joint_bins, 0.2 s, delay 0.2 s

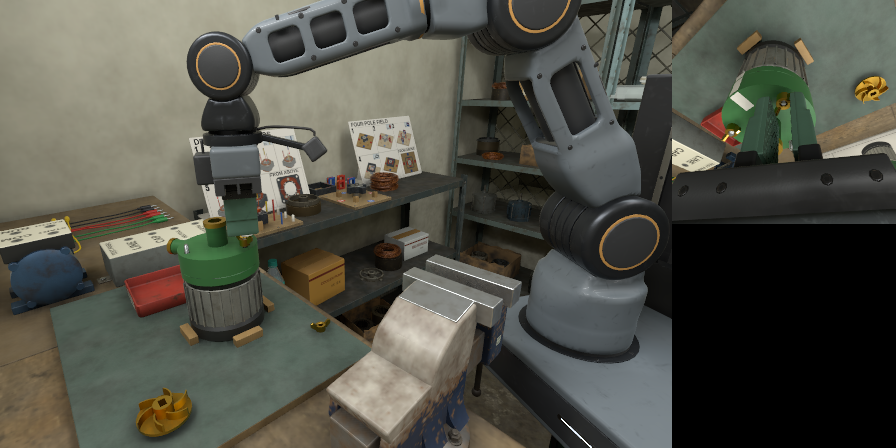R joints 14 23 83 0 74 -12, 532 -117 1093, 1 0 -100, 4 100 0, 15. Torso joints 499. Base. Camera 546 368 1259, -26 -90 -34, -96 29 -2

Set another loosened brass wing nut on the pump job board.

128 129 131 127 125 172 27 128 128 128 128
